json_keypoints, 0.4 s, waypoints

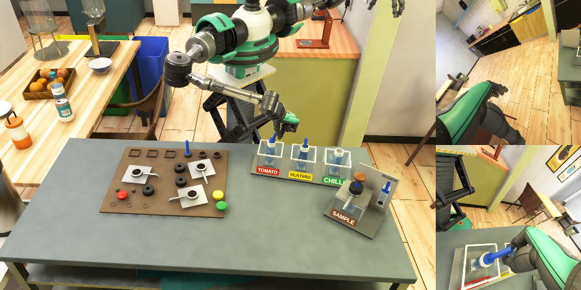R 429 -231 164, 0 0 -100, -2 100 0, 0, tips 15 39 124, 17 51 125, 6 44 66, -10 42 58, -21 40 53. L 380 399 465, 0 0 -100, -100 0 0, 96, tips 15 12 123, 21 -106 124, 4 -106 125, -13 -107 122, -28 -104 102. Base. Camera 1083 -1080 985, -59 49 -64, 65 76 -1
{"right": {"points": [428.6, -231.2, 284.0, 428.9, -241.3, 164.0, 428.6, -221.3, 164.0], "thumb": [14.7, 39.4, 124.0], "index": [17.5, 51.3, 125.5], "middle": [6.3, 43.9, 66.4], "ring": [-9.9, 41.9, 58.1], "little": [-21.5, 40.5, 52.9]}, "left": {"points": [380.6, 399.2, 584.6, 322.4, 399.1, 464.7, 438.4, 399.2, 464.5], "thumb": [15.1, 12.0, 123.1], "index": [21.1, -105.7, 124.2], "middle": [4.0, -106.2, 125.3], "ring": [-12.5, -106.9, 121.6], "little": [-28.1, -104.4, 102.2]}, "base": [0.0, 0.0, 0.000]}

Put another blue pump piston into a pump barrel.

{"right": {"points": [440.3, -215.7, 296.3, 428.0, -248.2, 180.0, 426.7, -212.5, 175.7], "thumb": [14.6, 25.0, 124.0], "index": [15.3, 68.8, 125.4], "middle": [6.3, 43.3, 74.6], "ring": [-9.9, 41.1, 62.7], "little": [-21.1, 38.9, 58.8]}, "left": {"points": [381.0, 399.6, 584.3, 322.8, 399.5, 464.4, 438.8, 399.6, 464.2]}}
